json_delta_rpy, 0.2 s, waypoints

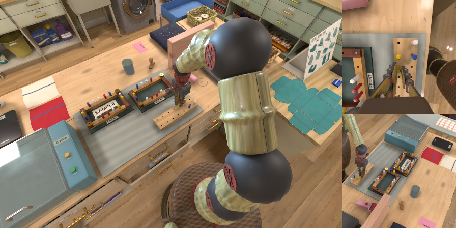R 545 8 72, 0 0 -100, -90 -43 0, 10. Camera 43 177 841, 49 -11 -86, -22 -97 0

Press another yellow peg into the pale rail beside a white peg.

{"arm": {"position": {"x": -0.3, "y": 0.1, "z": -1.5}, "grip": 0.00}}
